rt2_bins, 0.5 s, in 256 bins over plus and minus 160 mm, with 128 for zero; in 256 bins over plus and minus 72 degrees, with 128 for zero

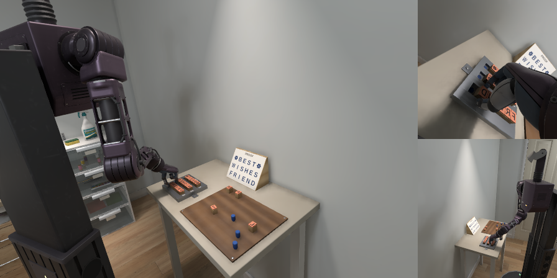R 331 -106 26, 2 -1 -100, 88 -48 2, 16, tips 13 19 104, 13 57 106, 5 38 53, -9 36 47, -18 35 43. Base. Camera -355 -658 491, 85 42 -30, 41 -91 -11

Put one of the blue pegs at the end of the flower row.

0 128 128 137 129 129 128 200 128 129 128 128 130 128 128 127 135 128 127 133 128 127 132 128 128 128
